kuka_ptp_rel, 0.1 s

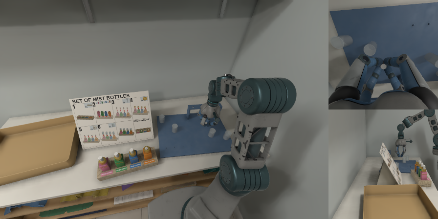R joints 58 -50 14 113 0 52 -46, 492 -196 92, 0 0 -100, 80 60 0, 11, tips 0 -14 156, 15 0 156, 0 16 157, -15 0 157. Torso joints 541. Base. Camera 21 148 717, 71 -13 -70, -18 -98 0

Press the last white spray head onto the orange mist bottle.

PTP_REL {A1 -1.86, A2 -2.09, A3 -3.21, A4 2.44, A5 -0.04, A6 0.78, A7 3.98}
GRIP(0.0)
